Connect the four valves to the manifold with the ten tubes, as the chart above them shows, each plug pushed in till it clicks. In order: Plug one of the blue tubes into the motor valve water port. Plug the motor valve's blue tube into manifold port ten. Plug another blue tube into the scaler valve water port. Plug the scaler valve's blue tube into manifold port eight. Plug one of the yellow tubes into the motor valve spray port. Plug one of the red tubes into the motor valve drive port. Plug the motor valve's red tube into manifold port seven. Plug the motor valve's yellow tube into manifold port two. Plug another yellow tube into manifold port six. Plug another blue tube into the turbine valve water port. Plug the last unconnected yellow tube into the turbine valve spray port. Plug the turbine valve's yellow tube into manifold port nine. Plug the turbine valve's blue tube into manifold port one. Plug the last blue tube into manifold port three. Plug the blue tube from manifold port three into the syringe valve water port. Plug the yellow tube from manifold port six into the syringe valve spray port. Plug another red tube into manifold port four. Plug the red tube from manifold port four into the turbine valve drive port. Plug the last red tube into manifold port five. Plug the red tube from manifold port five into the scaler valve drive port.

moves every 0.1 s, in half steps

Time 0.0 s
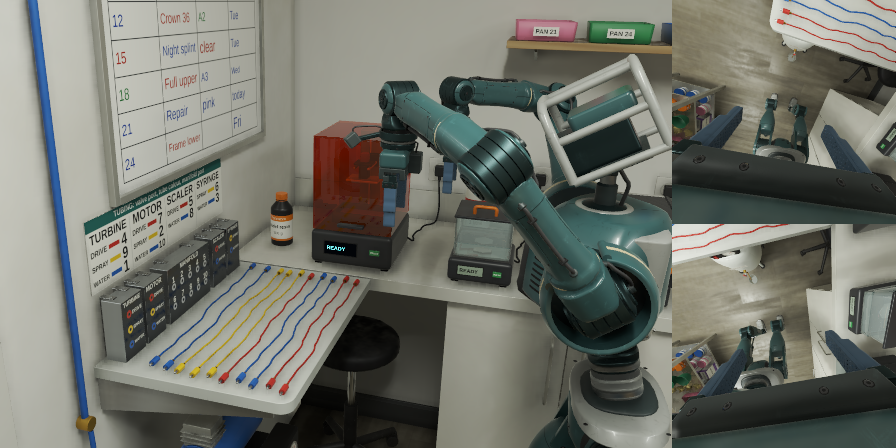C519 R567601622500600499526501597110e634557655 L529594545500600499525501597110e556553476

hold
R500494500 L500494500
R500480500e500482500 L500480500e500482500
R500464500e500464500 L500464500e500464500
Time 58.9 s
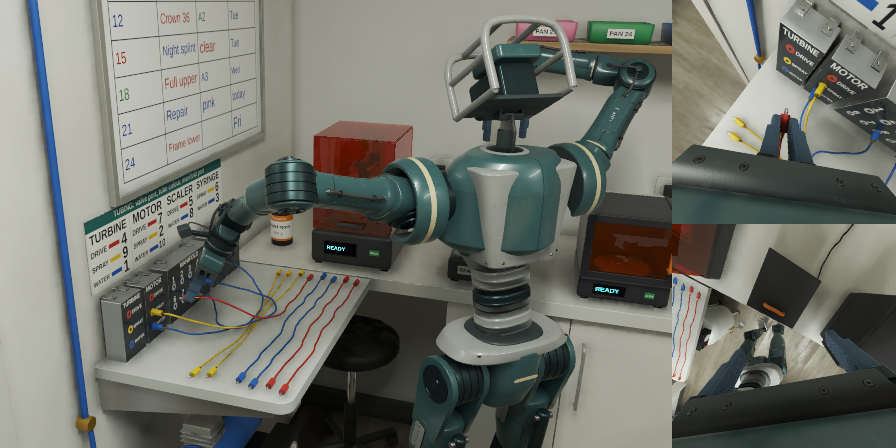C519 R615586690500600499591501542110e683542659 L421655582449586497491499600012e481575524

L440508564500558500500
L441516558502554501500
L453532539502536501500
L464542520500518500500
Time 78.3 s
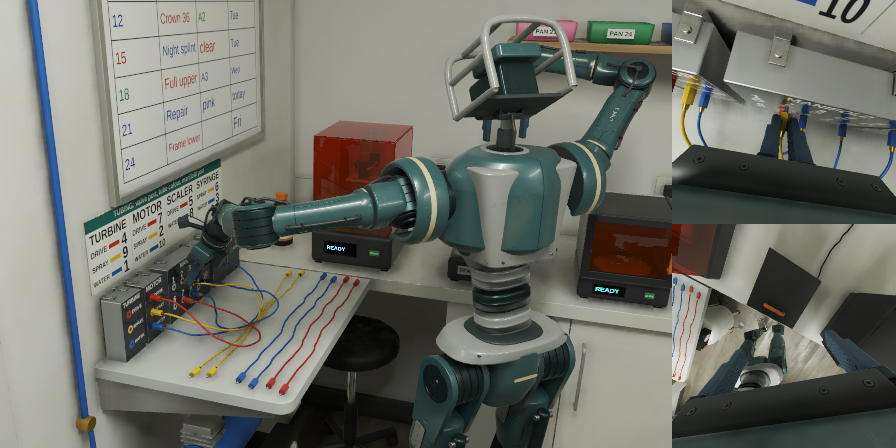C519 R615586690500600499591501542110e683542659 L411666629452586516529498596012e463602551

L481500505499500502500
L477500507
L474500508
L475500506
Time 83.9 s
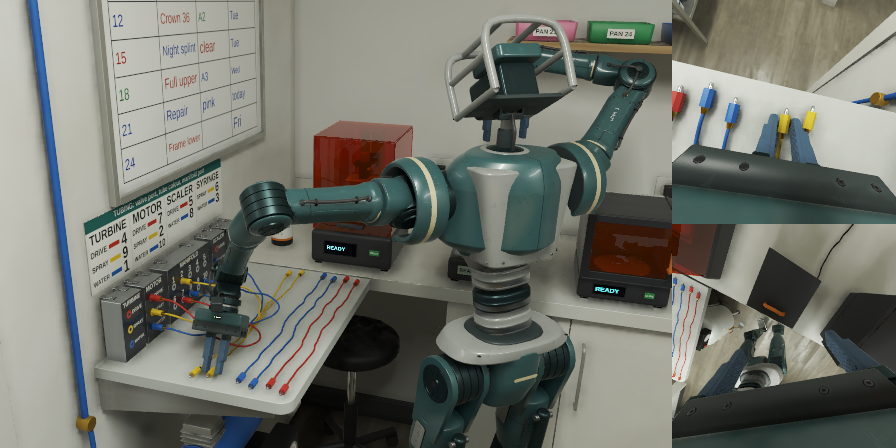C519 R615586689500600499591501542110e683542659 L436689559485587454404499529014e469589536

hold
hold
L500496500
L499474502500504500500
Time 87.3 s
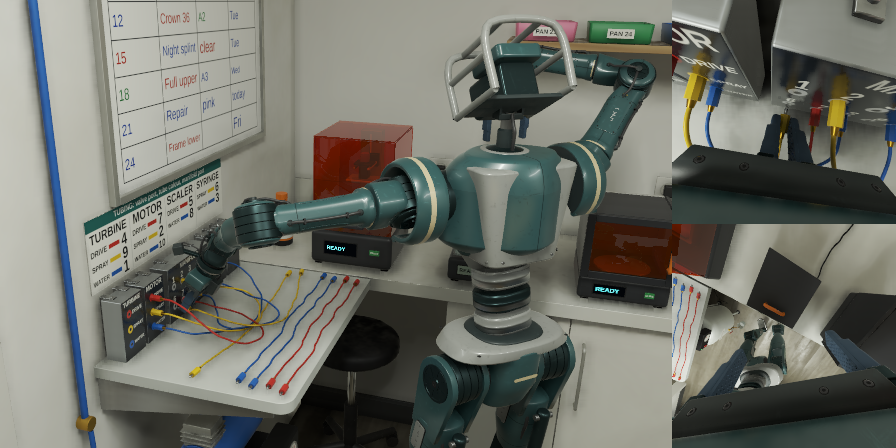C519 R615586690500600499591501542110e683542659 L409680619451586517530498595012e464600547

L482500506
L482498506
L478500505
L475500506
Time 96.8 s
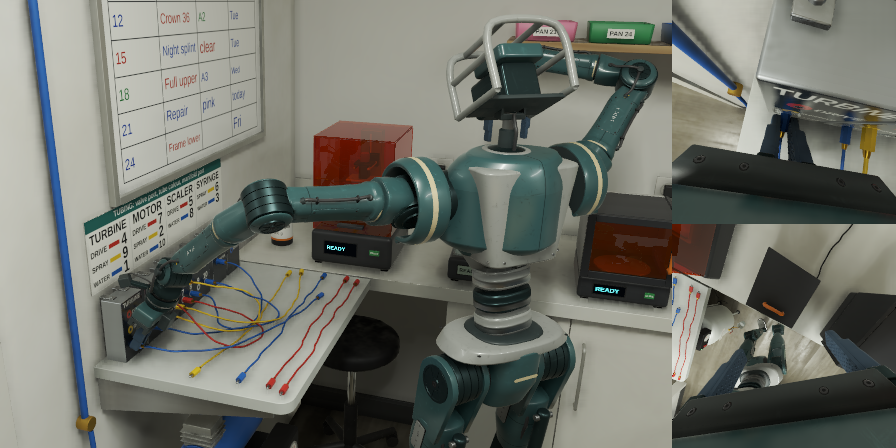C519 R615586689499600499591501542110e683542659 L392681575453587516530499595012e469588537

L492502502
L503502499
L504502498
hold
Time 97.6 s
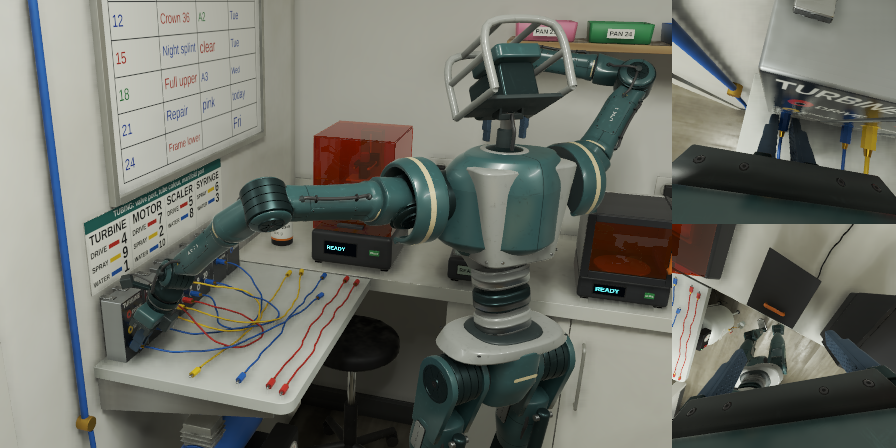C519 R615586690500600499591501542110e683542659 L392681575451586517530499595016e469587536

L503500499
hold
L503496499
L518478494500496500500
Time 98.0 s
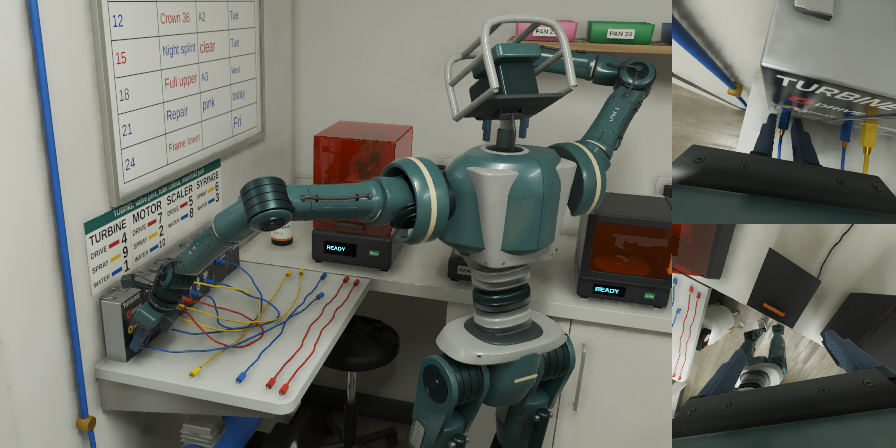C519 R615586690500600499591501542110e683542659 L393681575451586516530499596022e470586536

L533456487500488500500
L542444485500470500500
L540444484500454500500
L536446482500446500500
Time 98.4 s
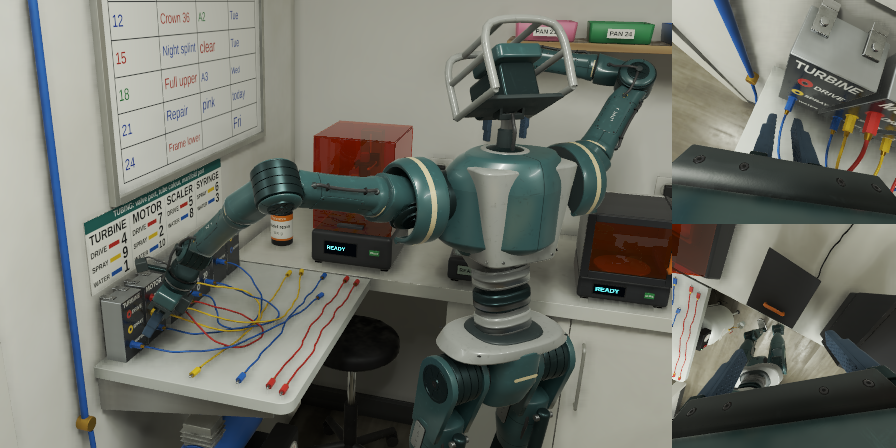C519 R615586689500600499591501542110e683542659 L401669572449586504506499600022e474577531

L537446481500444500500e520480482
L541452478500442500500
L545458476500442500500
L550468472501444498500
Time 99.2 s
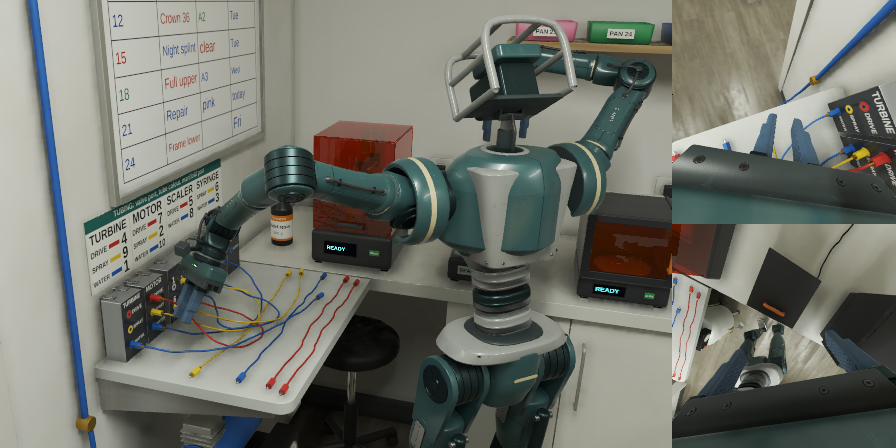C519 R615586689500600499591501542110e683542659 L422658560463586466430498571022e481570527

L540540477498444499500
L523556486499446497500
L508566495501450498500
L500570500500468500500
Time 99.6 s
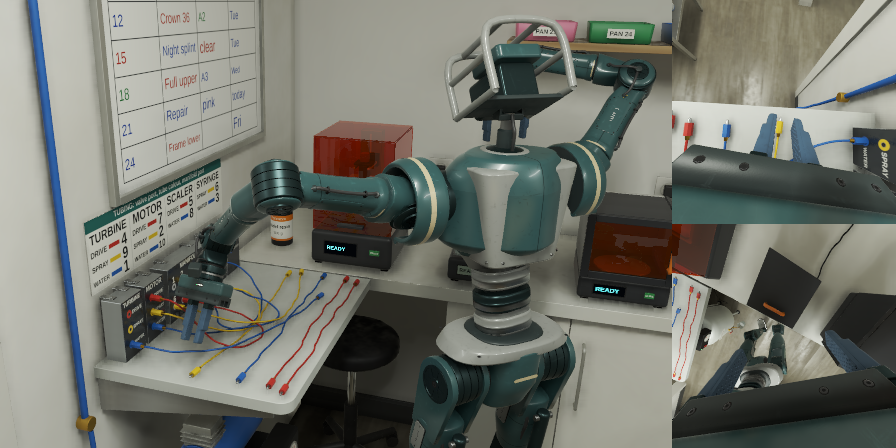C519 R615586690500600499591501542110e683542659 L426669557478587456410499544022e475577531

L500564500
L501542498
L500520500
L500506500
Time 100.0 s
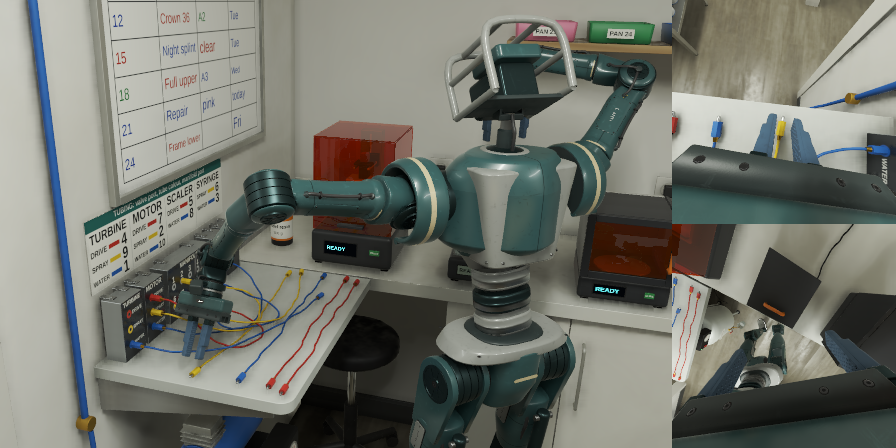C519 R615586689500600499591501542110e683542659 L426678557480587455408499539022e471583535

hold
hold
L503520511502498501500
L506542520
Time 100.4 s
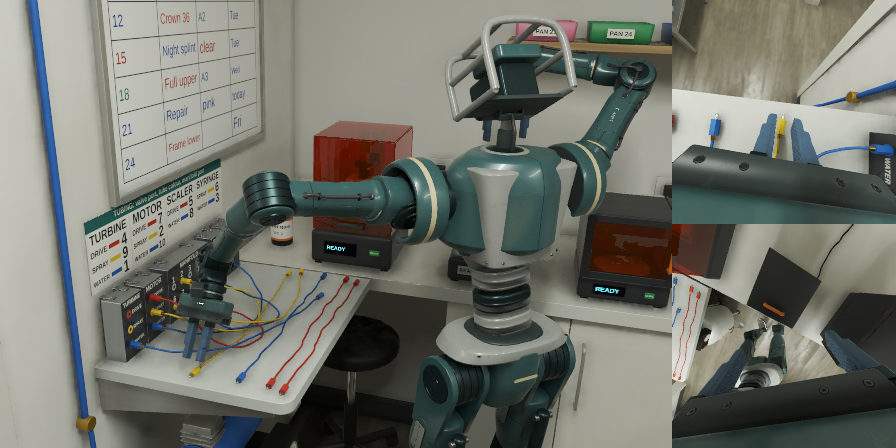C519 R615586689500600499591501542110e683542659 L426680558480587455408499539022e470583535

L506548518
L502538508
L501524503
L500516500
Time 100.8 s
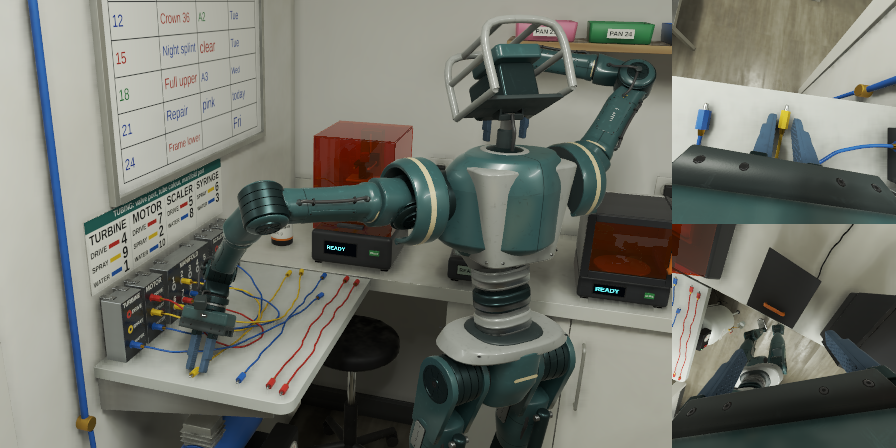C519 R615586689500600499591501542110e683542659 L427688560480587455408498538022e468589538

hold
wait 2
L500502500
L500500500500500500478
hold
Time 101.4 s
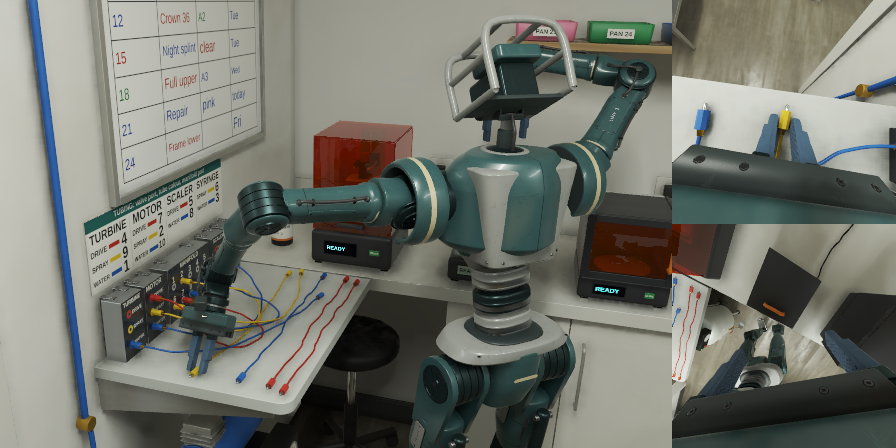C519 R615586690500600499591501542110e683542659 L427689560480587455408499538018e468589538

hold
hold
L500496500
L500474500500506500500
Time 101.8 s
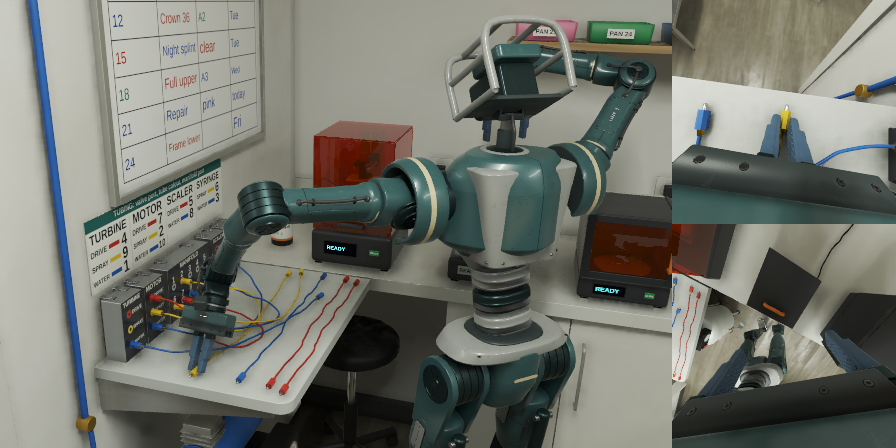C519 R615586690500600499591501542110e683542659 L427688560480587455408499539012e468589538

L499448502500514500500
L493436503500530500500
L491438504500546500500
L490442505500554500500e533450469
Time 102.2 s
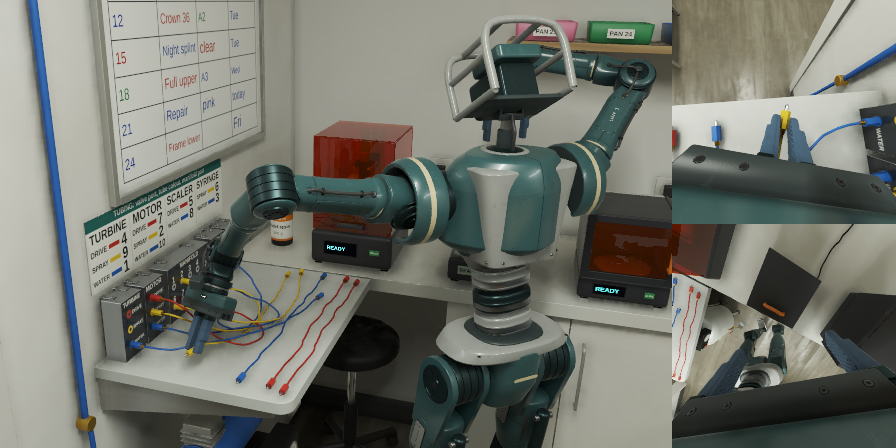C519 R615586690500600499591501542110e683542659 L426675561468587462421498561012e472580534

L487440506498554499500
L486440508498554499500
L483442509500554500500
L474450512500554500500
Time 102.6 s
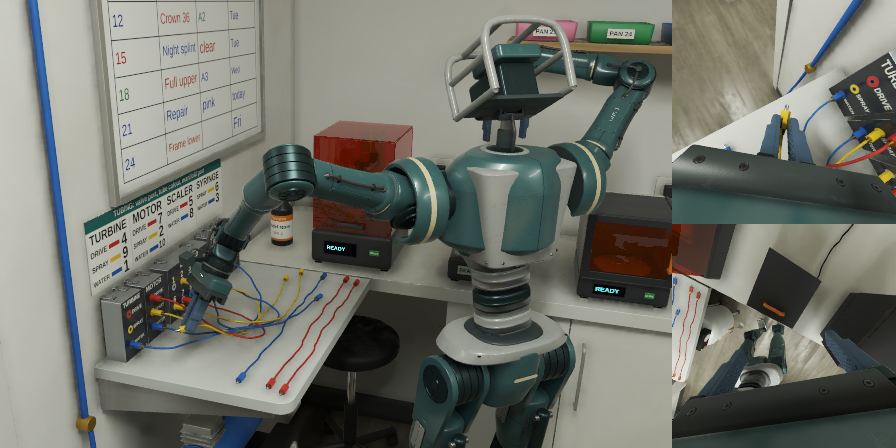C519 R615586690500600499591501542110e683542659 L423664562457586474447498585012e480569528

L462462517500554500500
L452484522500554500500
L448504524500556500500
L448520524500556500500
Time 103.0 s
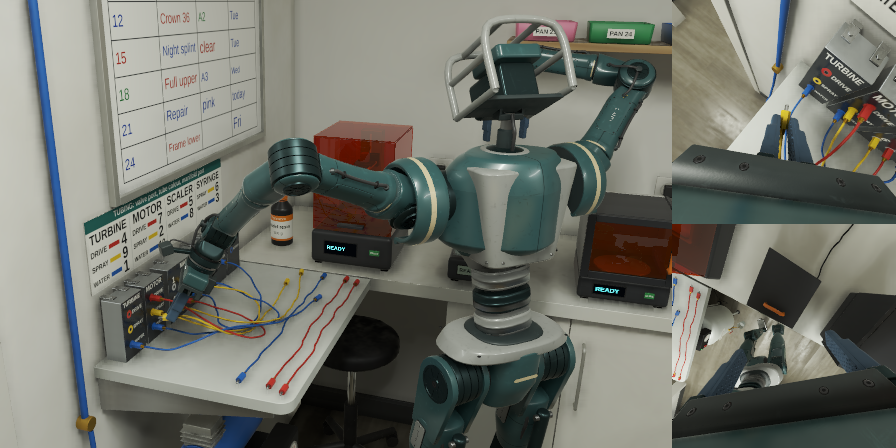C519 R615586690500600499591501542110e683542659 L414660567450586493484498599012e483567527

L449526523500554500500
L454532521500554500500
L458536519500552500500
L463542515499534502500
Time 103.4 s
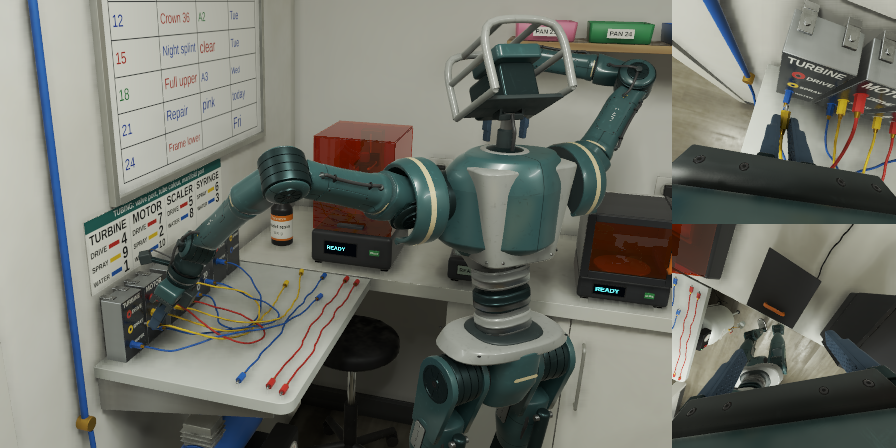C519 R615586689500600499591501542110e683542659 L403667572451586515526498596012e478571530

L468542511499516502500
L477528507
L486510503
hold
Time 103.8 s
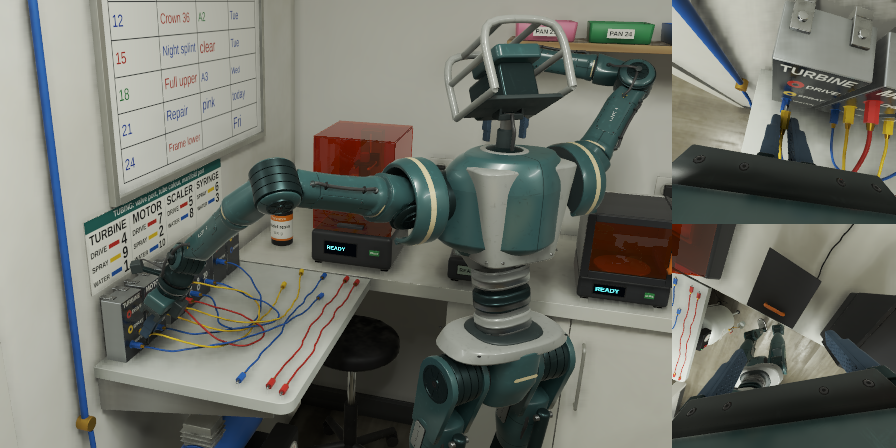C519 R615586689500600499591501542110e683542659 L398672573451586516530499595012e474577532

hold
hold
hold
L489500503
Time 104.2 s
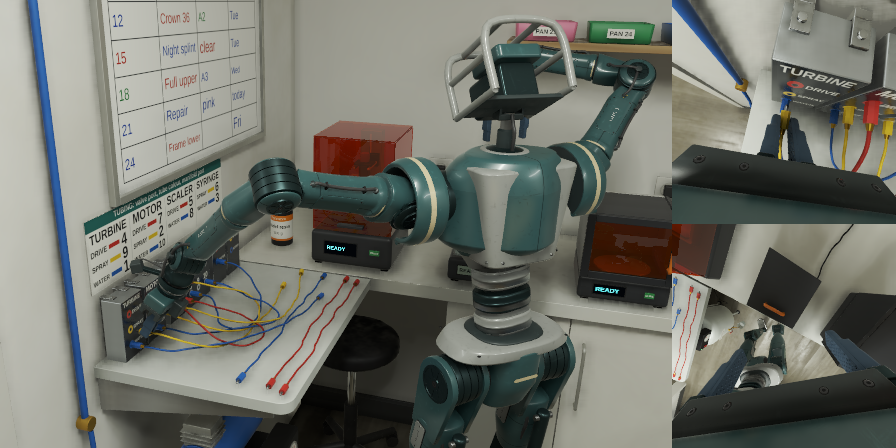C519 R615586689500600499591501542110e683542659 L398672573451586516530499595012e474577532

L482500506
L480500506
L481498505
L482498506
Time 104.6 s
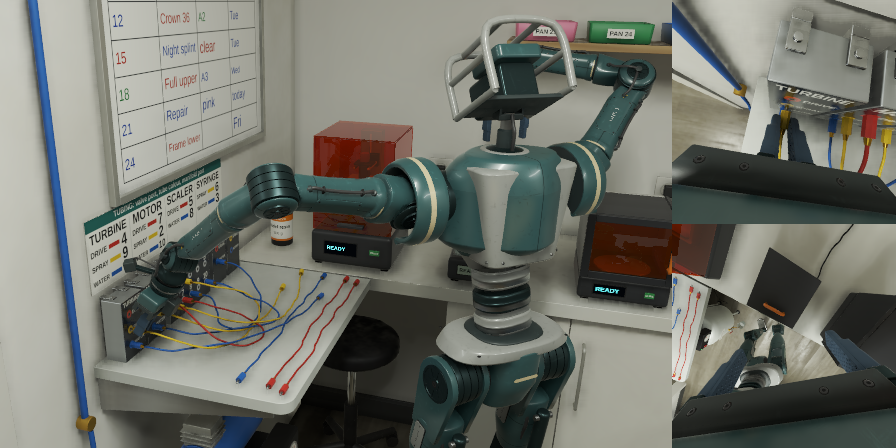C519 R615586690500600499591501542110e683542659 L394672574451586516530499595012e473579533

L481500505
L477500507
L473500507
hold
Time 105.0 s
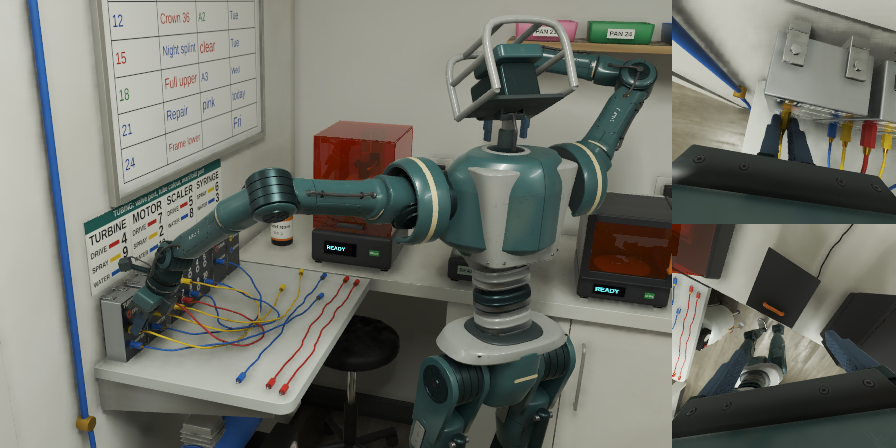C519 R615586689499600499591501542110e683542659 L392672575453587515530499595012e471582534

L484500504502500504500
hold
hold
hold
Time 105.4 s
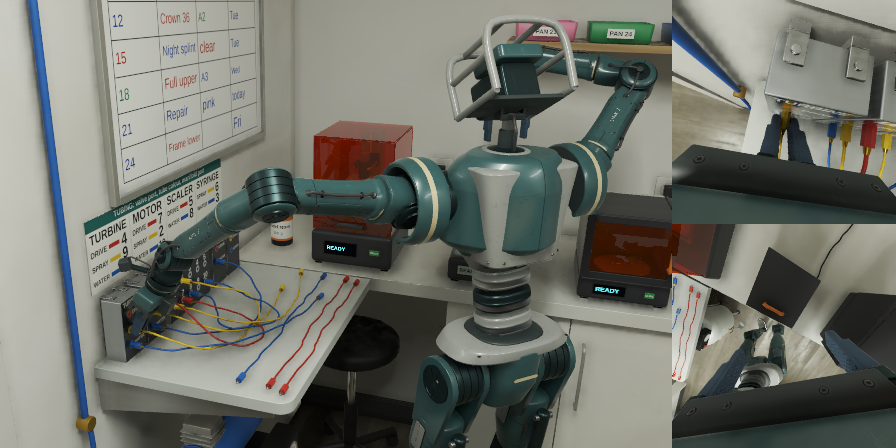C519 R615586689499600499591501542110e683542659 L392672575453587516530499595012e471582534

hold
L493500500
L503500499
L505500499
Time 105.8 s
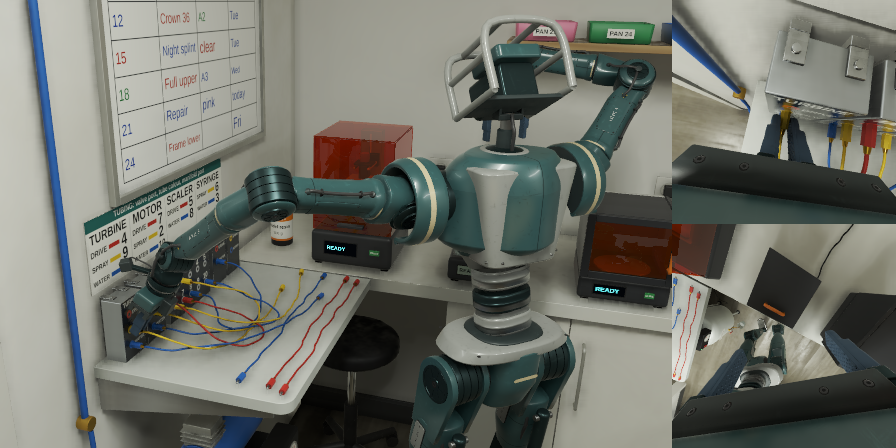C519 R614586689500600499591501542110e683542659 L392672575451586516530499595012e472581534

hold
hold
hold
L504500500501500498510
hold
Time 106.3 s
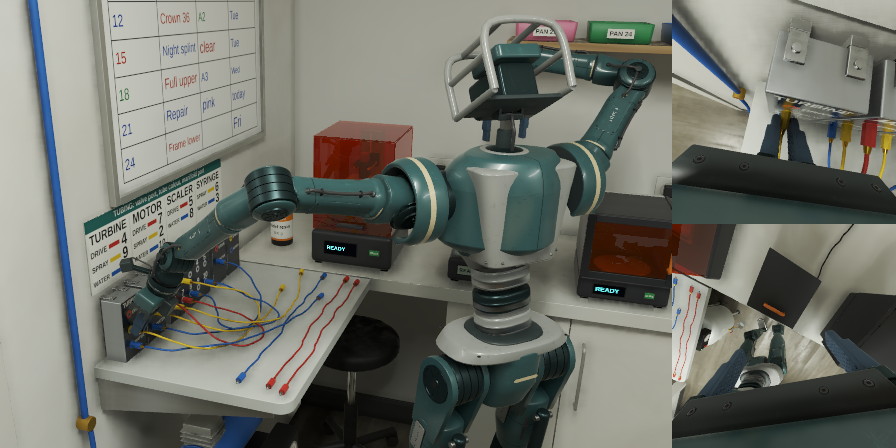C519 R614586690500600499591501542110e683542659 L393672575451586517530498595015e472581534

hold
L501500498
L504496498
L519476495499502502500
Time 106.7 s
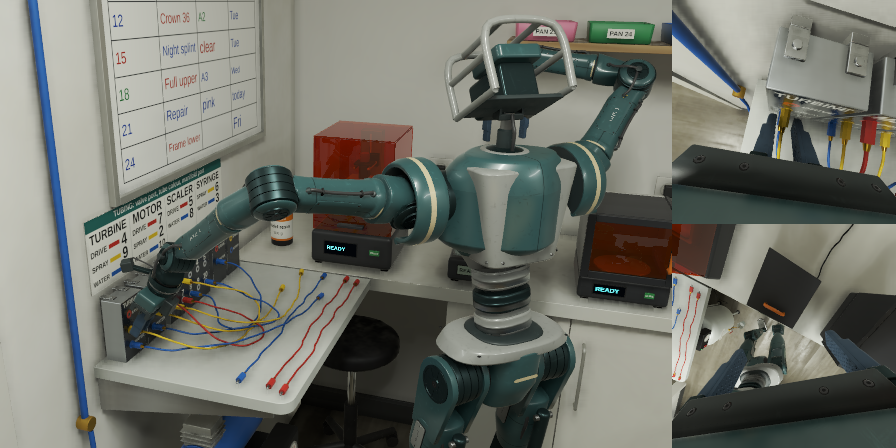C519 R615586690500600499591501542110e683542659 L393672575451586517530498595022e472580533

L542454500499506502500
L567448531500520500500
L581456568501534498500
L588464591500542500500
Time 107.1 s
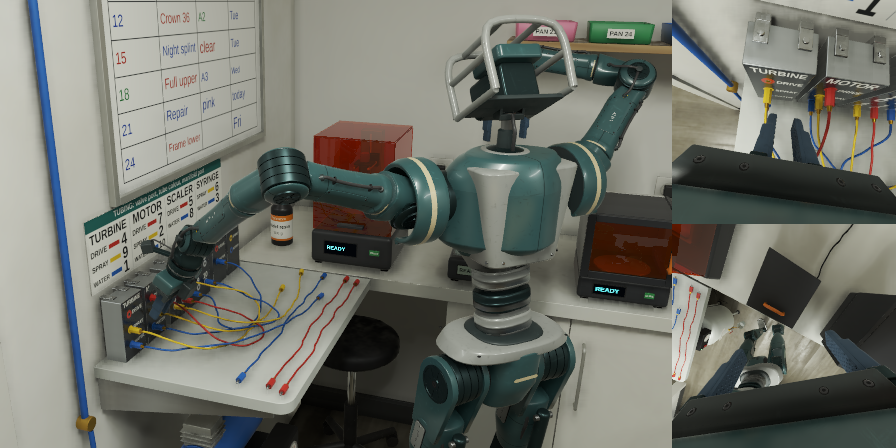C519 R615586689500600499591501542110e683542659 L404663579453585521539499592022e478571529

L590468599500544500500
L586476606500544500500
L583484614500544500500
L578496618499544497500
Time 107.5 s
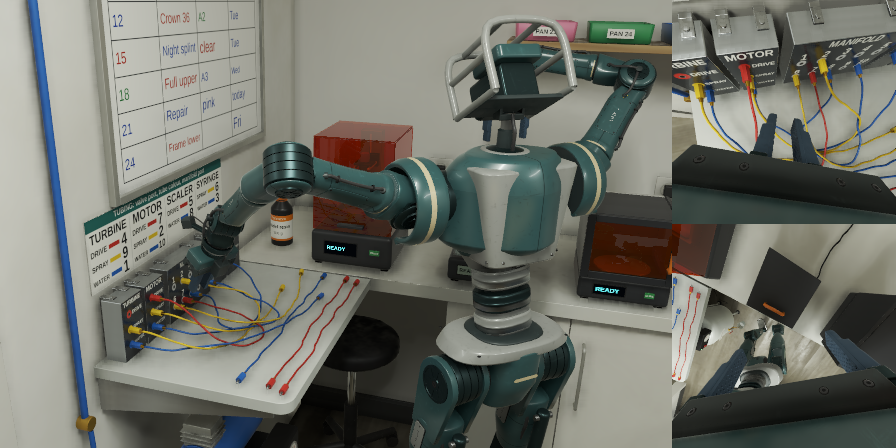C519 R615586689500600499591501542110e683542659 L424656603462585536569500573022e479569529

L574500617499544497500
L573502619500544500500
L573502619502542501500
L573502619500544500500
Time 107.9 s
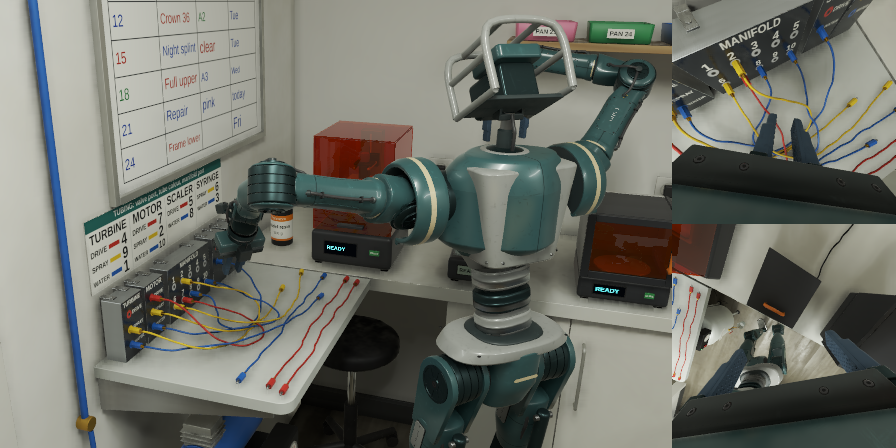C519 R615586689500600499591501542110e683542659 L440656628475585546588500548022e471580536

L571500618500544500500
L573500619500544500500
L574502617501542498500
L571504618500542500500e479604597
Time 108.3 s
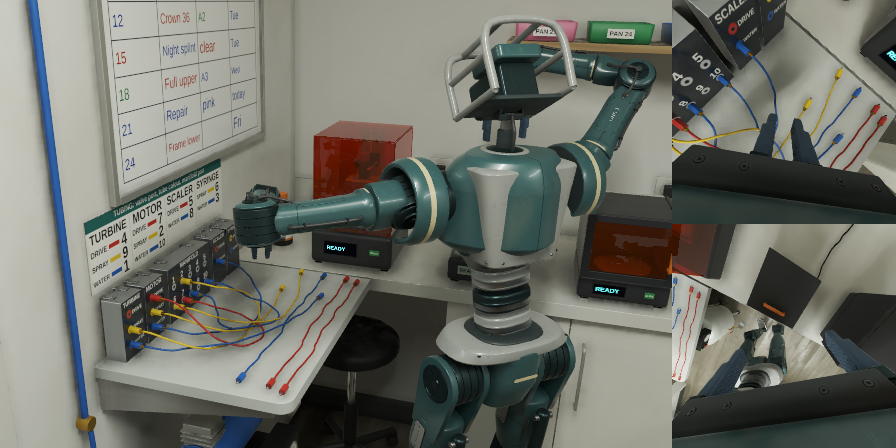C519 R615586689500600499591501542110e683542659 L455656653491586551598500518022e463603550

L567512609502542501500
L550546579502540501500
L529586541500536500500
L510592515500522500500
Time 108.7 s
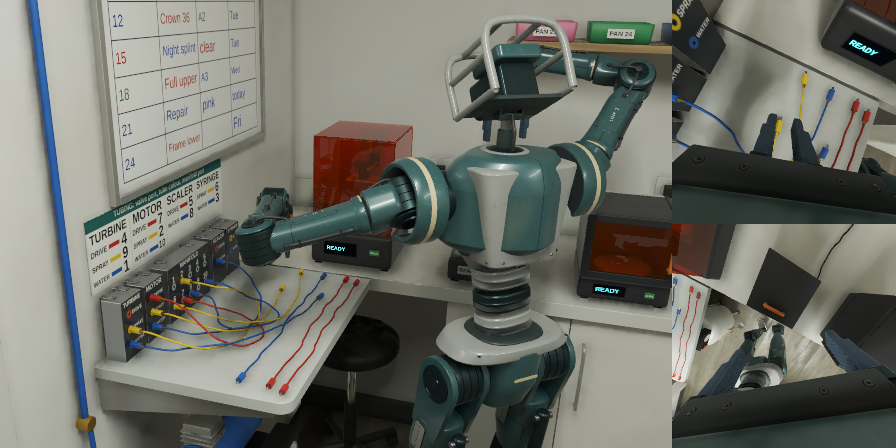C519 R615586690500600499591501542110e683542659 L466666670506586551599501488022e462618566

L502578501
L499546497
L501522498
hold
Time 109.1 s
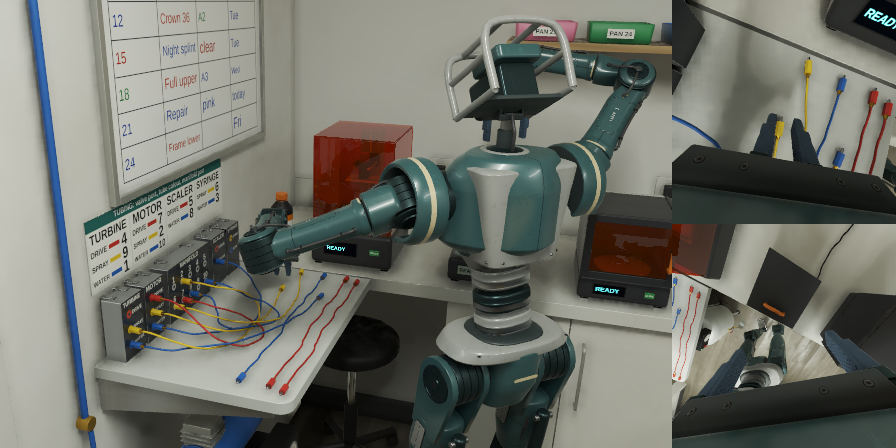C519 R615586690500600499591501542110e683542659 L466677671507586551599501485022e463622567

hold
hold
hold
L495522490
L493542481
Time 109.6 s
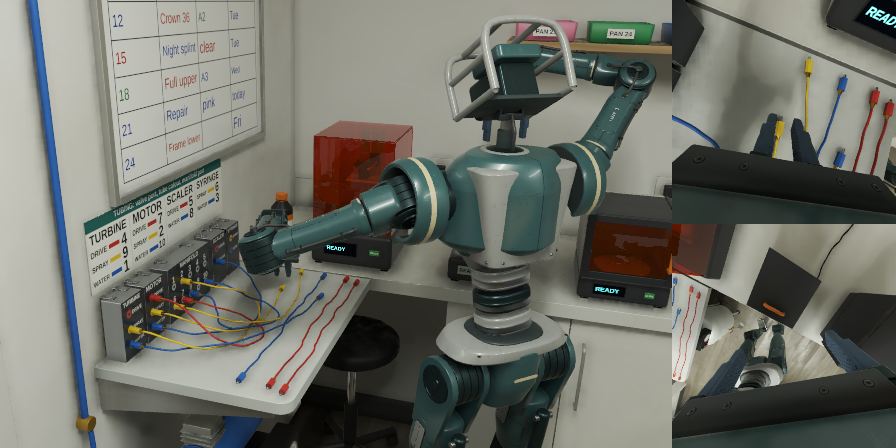C519 R615586689500600499591501542110e683542659 L466677671507585551599501485022e463622567

L494546482
L498536492
L501528498501500498500
L500516500
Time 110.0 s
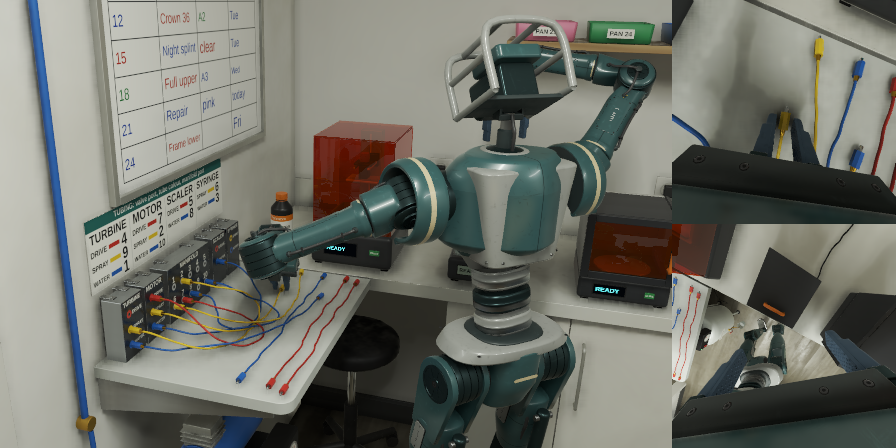C519 R615586690500600499591501542110e683542659 L465687668507585552599500485022e464624566

hold
hold
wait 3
L500500500500500500478
hold
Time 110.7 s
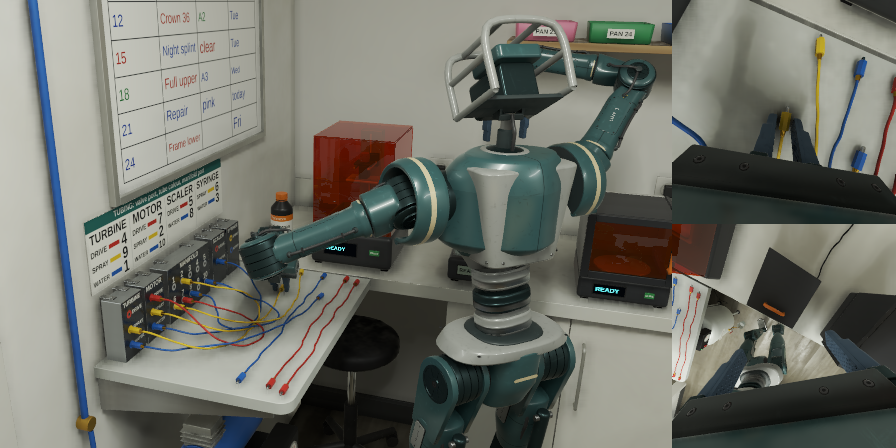C519 R615586689500600499591501542110e683542659 L465687668508585552599500485017e464624566

hold
hold
L500496500499498502500
L498472499500494500500
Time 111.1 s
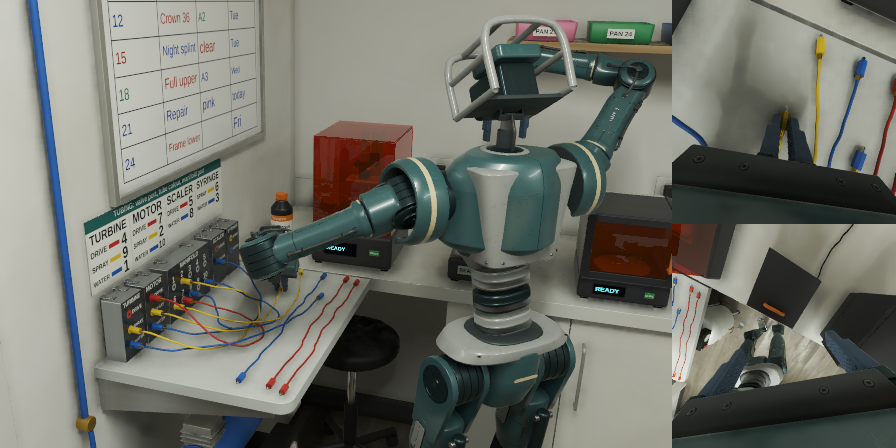C519 R615586690500600499591501542110e683542659 L465687668507585552599500486012e464624566

L497444498500488500500
L486424492500472500500
L477418488500456500500
L470416484500448500500
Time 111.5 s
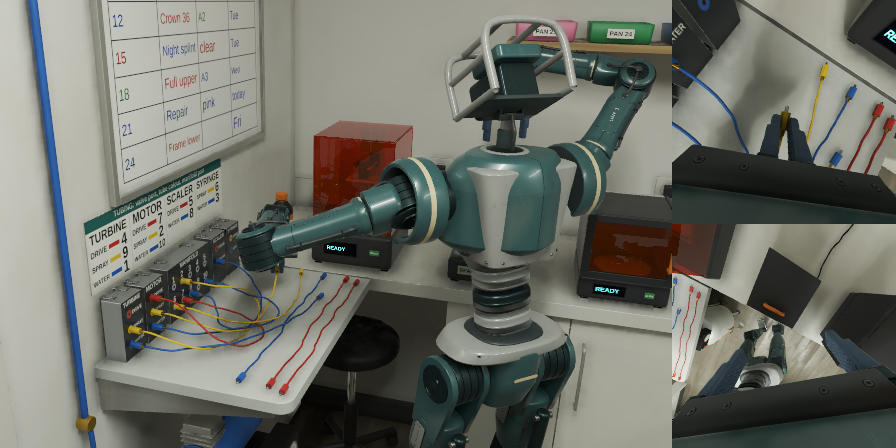C519 R615586689500600499591501542110e683542659 L462671666495585552599500510012e463618562

L465418481500446500500
L454426475500446500500
L445440467500446500500
L433462460500446500500
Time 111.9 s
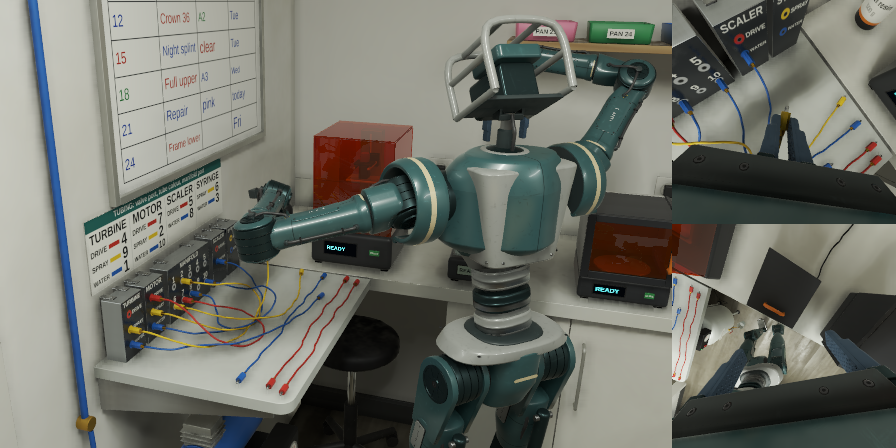C519 R615586690500600499591501542110e683542659 L452656659476585546588499548012e462612559

L426486455500448500500
L425510454500448500500
L425528457500446500500
L435548465500446500500
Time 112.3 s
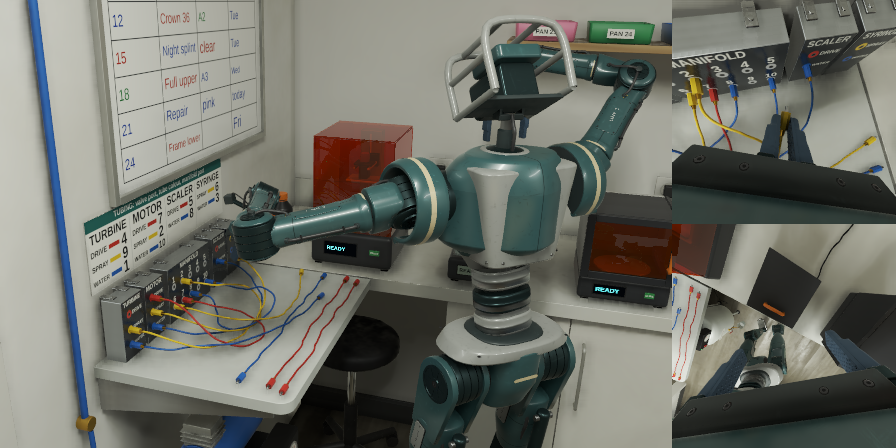C519 R615586689500600499591501542110e683542659 L436659650461586533563499578012e462610556

L443562470500448500500
L451570477500448500500
L455572485500452500500
L464566494499470502500e505534531
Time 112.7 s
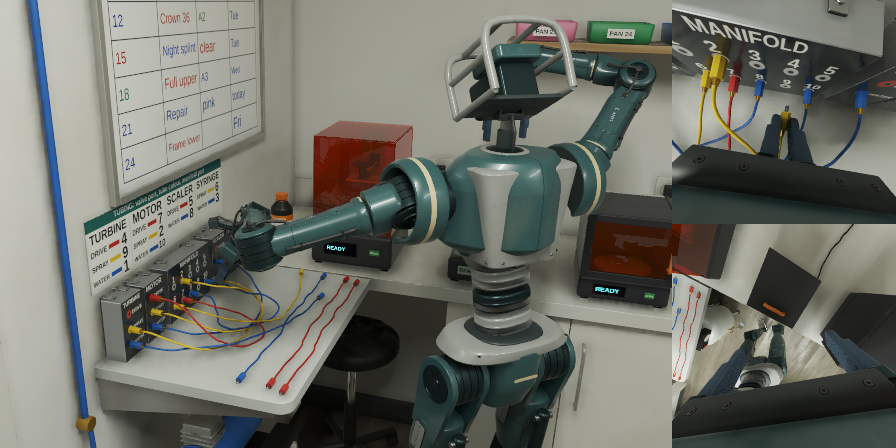C519 R615586689500600499591501542110e683542659 L425674646452586518532498595012e463617561

L470552503499488502500
L478526505
L486510503
L492498502
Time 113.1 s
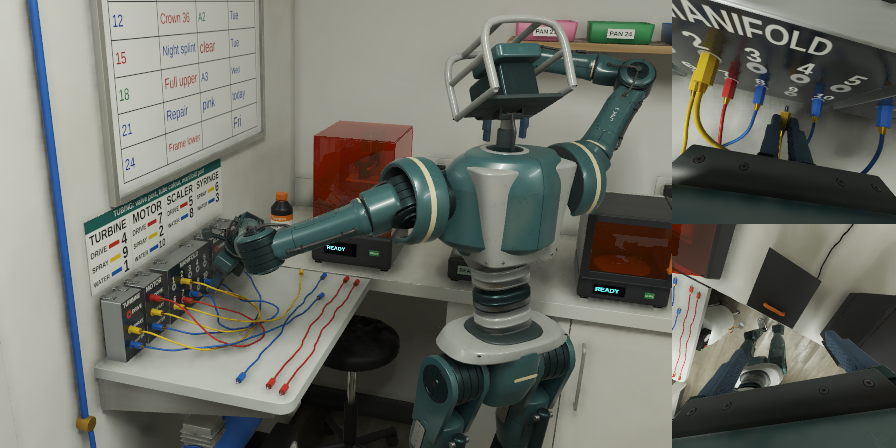C519 R615586689500600499591501542110e683542659 L421680647451586516529499596012e463621565

hold
hold
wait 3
L491500504
L482500506
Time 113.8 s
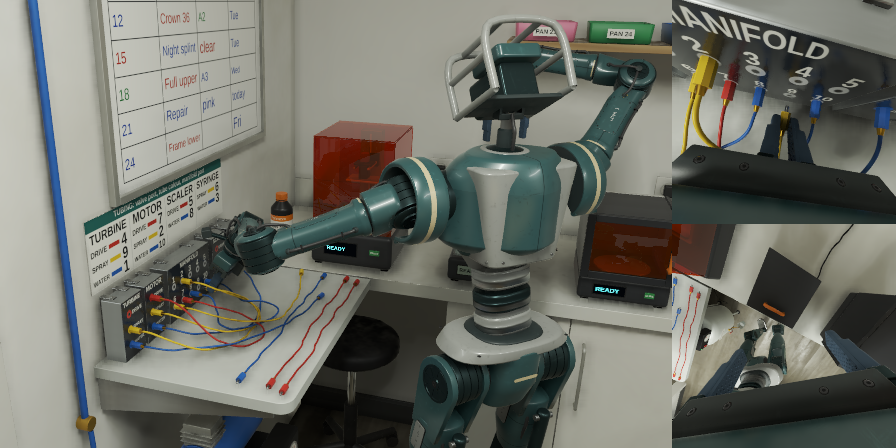C519 R615586689500600499591501542110e683542659 L421679647451586516530499596012e463621565

L480500506
L480500506
L480500506
L480500506
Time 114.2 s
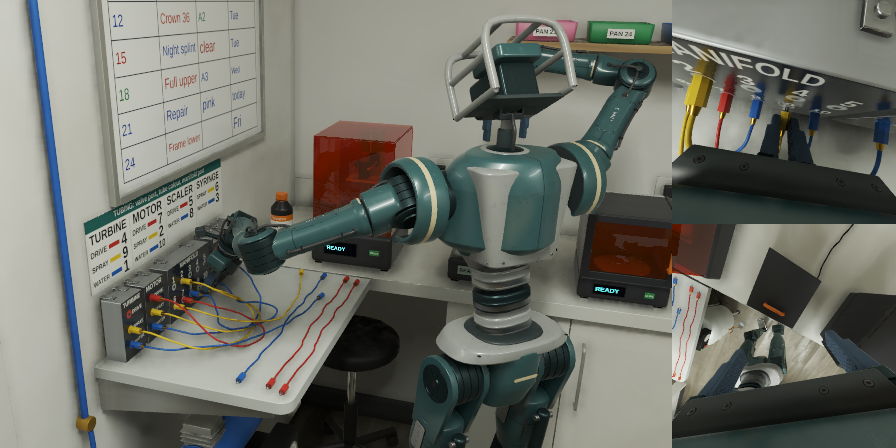C519 R615586689500600499591501542110e683542659 L417679648452586516530499596012e463622567

L477500507
L474500508
hold
L482500506
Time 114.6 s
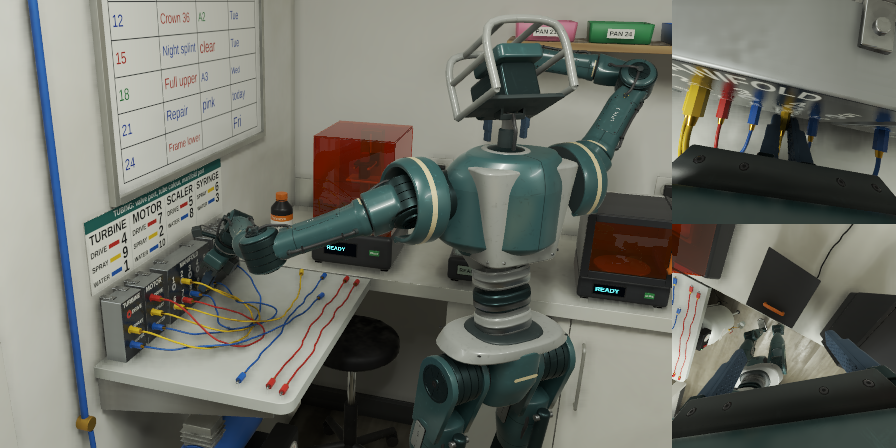C519 R615586689500600499591501542110e683542659 L415679649453587515529499596012e463622569

hold
hold
L495500501
L503500499
L505500499
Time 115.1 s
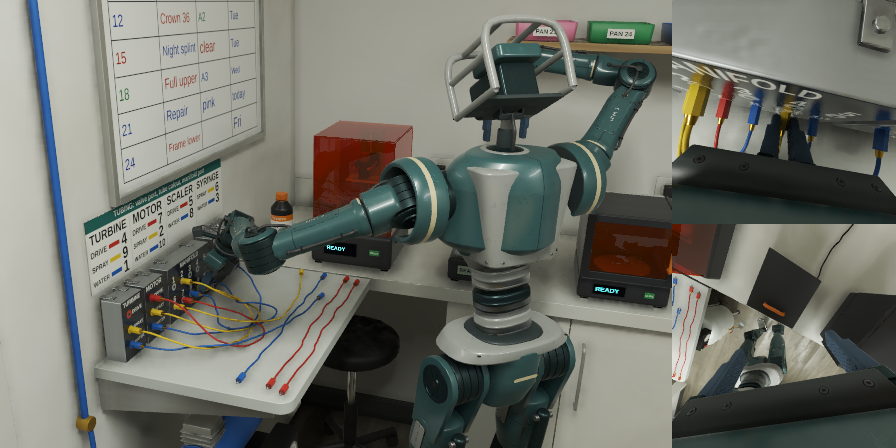C519 R614586690500600499591501542110e683542659 L415679649452586516529499596012e463622568

hold
hold
hold
L504500500501500498510
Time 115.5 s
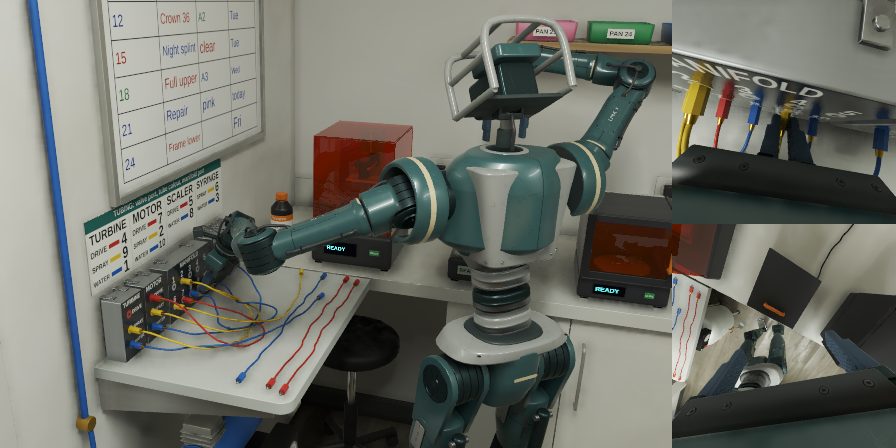C519 R614586690500600499591501542110e683542659 L415680649451586516529499596012e463622568

hold
hold
L501500498
L502496497
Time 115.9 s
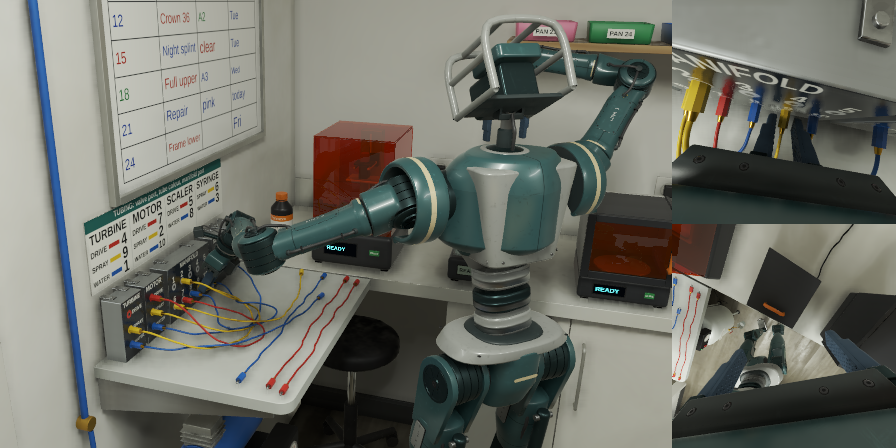C519 R615586689500600499591501542110e683542659 L416679649452586517530498596022e463622568

L518478494498504499500
L536458491500510500500
L552446492499526502500
L564444494500542500500
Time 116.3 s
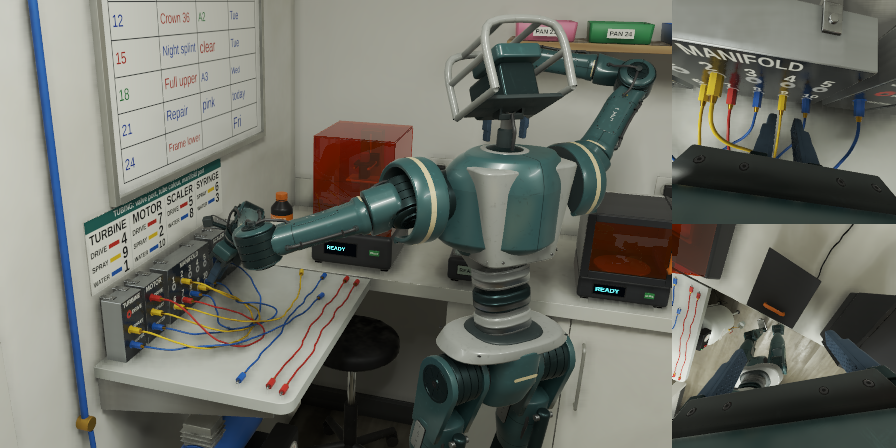C519 R615586689500600499591501542110e683542659 L424670647454586523542499591022e463617562

L571446499500552500500
L573450500500554500500
L578456503498554499500
L582464503498554499500
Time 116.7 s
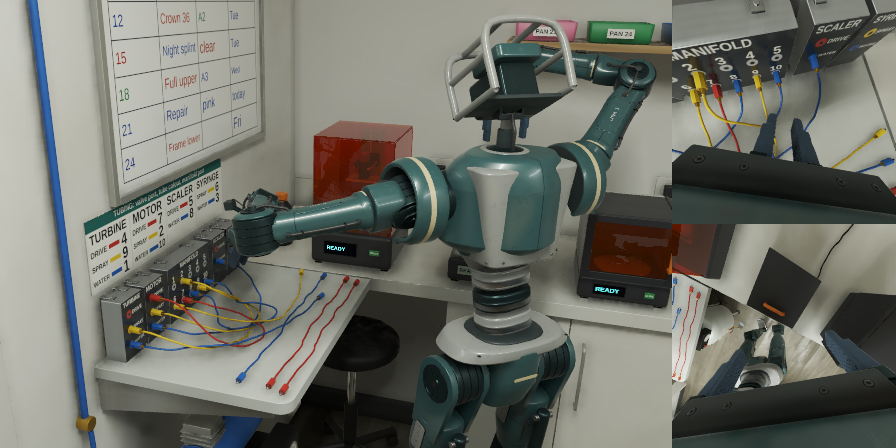C519 R615586689500600499591501542110e683542659 L438661647463585537570499571022e463606552

L585480507501554498500
L588494509501556498500
L590504510500554500500
L590510510500554500500
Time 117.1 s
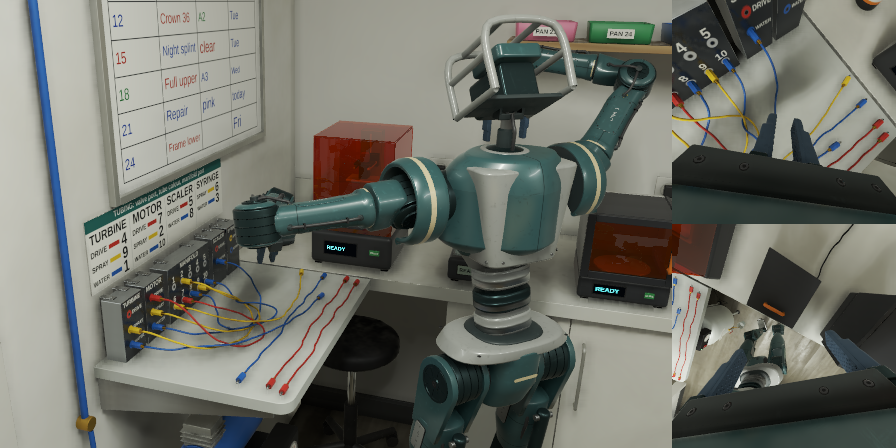C519 R615586689500600499591501542110e683542659 L459659649482585549594500534022e463600548

L588516509498554499500
L586520508498554499500
L585530502501554498500
L582540496501554498500
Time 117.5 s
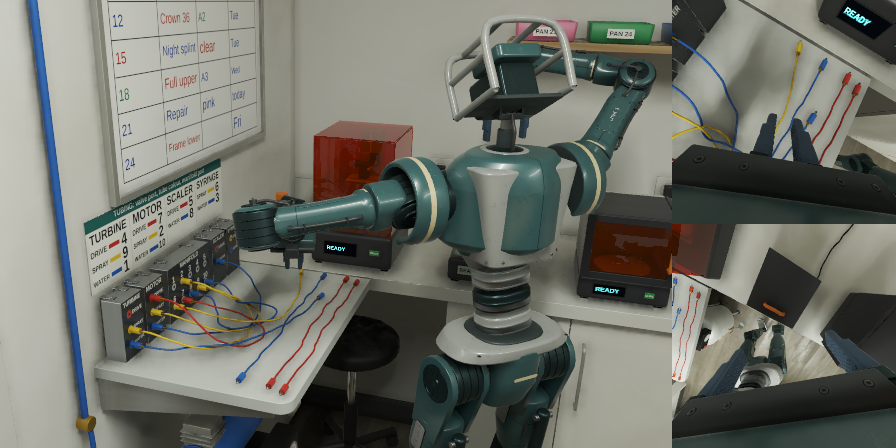C519 R615586690500600499591501542110e683542659 L475663650499585552600500500022e463602548

L576548490500554500500
L569552490500552500500
L550550507500542500500
L532544524500528500500
